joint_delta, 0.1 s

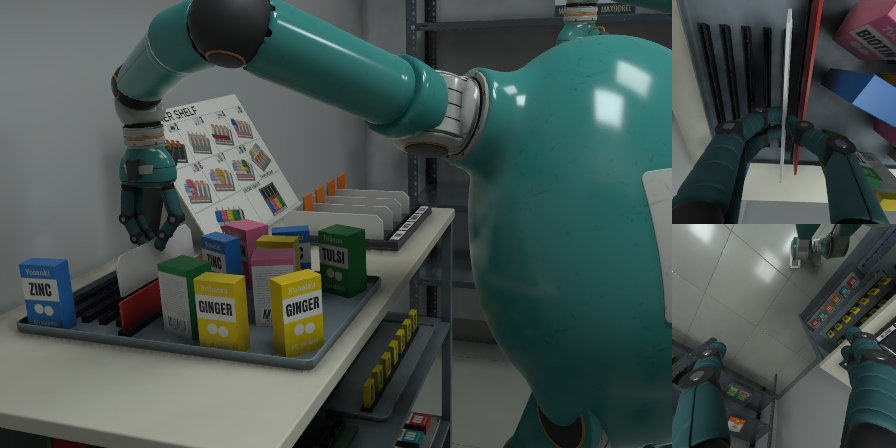R joints 114 83 -53 131 125 -103 -9, 310 -206 247, 0 -1 -100, 0 100 -1, 126, tips 0 -75 146, 12 74 147, -12 74 147. L joints 86 134 -89 106 -69 73 -141, 256 607 101, 0 0 -100, -64 -77 0, 0, tips 0 7 144, 12 -7 146, -12 -6 146. Torso joints 439. Base. Camera -805 693 400, 91 -32 -27, -35 -94 -4

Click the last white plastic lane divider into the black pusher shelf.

R500500500499500500500500 L524501577500510591563500t500473482i500522488m500522488
